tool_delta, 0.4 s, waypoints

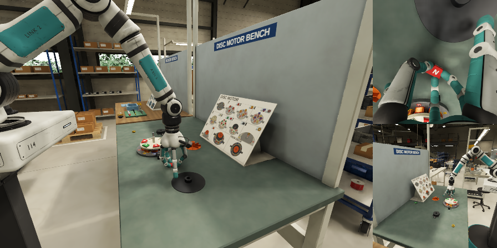R -61 373 658, 0 100 0, -99 0 17, 24, tips 0 -19 146, 107 -35 134, 13 17 147, -12 16 146, -105 -34 136. Base. Camera 389, 0 28 96, 100 1 0

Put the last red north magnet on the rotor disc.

R500500488500500501485t500507497i490503507m495493496r504496498l505501504 B500500500
